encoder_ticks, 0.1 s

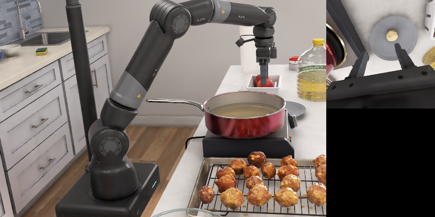R joints -27 29 25 77 -12 76 52, 503 428 155, 0 0 -100, 0 100 0, 66. Camera 641 -1303 670, -28 90 -33, 96 26 -9
1740,2376,2327,2930,1913,2917,2637,66

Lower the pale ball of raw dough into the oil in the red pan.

1704,2438,2318,2887,1893,2897,2661,66
